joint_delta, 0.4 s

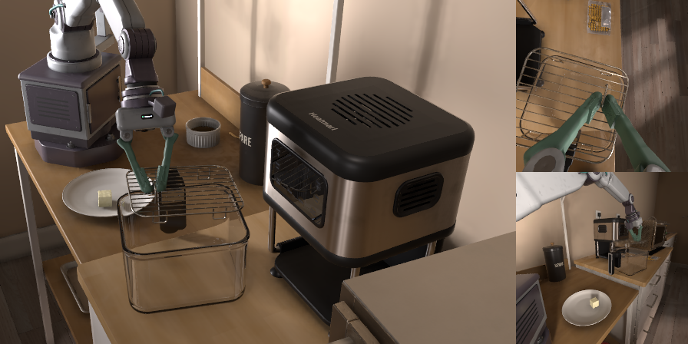R joints 50 57 51 -6 45 -168, 412 -508 1006, 25 -40 -88, -86 -52 -1, 3. Camera 782 -1328 1548, -21 84 -50, 96 26 4

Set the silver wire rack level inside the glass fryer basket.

R502500530496470502497
